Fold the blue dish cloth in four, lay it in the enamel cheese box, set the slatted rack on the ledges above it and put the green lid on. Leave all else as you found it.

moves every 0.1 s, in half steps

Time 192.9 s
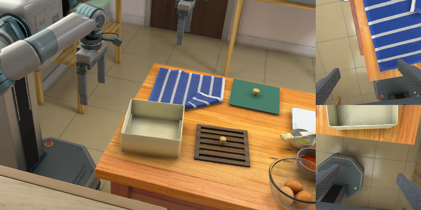C536 R461686520500600500471500404128e405633458 L543688638500600500471500404128e504632713

R498498501 L498498501
B503501499
B512504495
B524507490
B535510486
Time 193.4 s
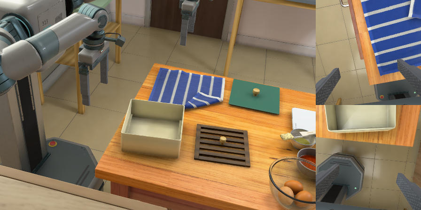C536 R465686518500600500469500405128e408633457 L549687634500600500469500405128e510632711

B543513483
B549515481
B552515480
B551514480
B547513481
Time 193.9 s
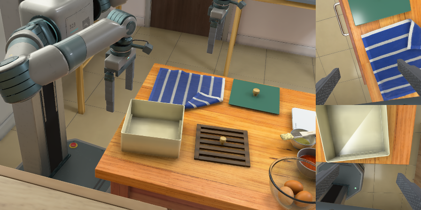C536 R486686512500600500463500407128e423633455 L578688621500600500463500407128e542632701

B540512484
B531509487
B520506492
B509503496
hold
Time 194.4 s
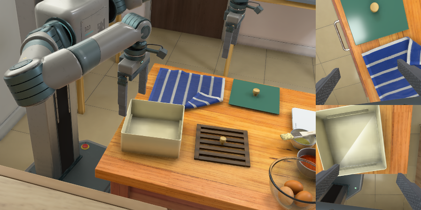C536 R494686508500600500460500408128e431633453 L590688615500600500460500408128e560632694

hold
hold
hold
hold
hold
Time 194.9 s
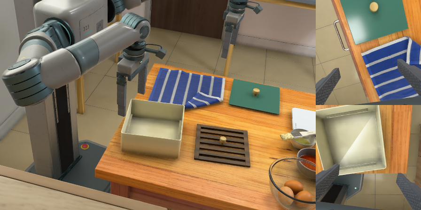C536 R494686508500600500460500409128e431633453 L590688614500600500460500408128e560632694

hold
hold
hold
hold
hold
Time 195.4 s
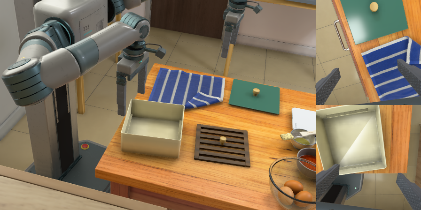C536 R494686508500600500460500409128e431633453 L590688615500600500460500408128e560632694

L489508491500492500492
L476518480500482500477
L463534465500470500500
L453542455500462500485
L446550448500456500500
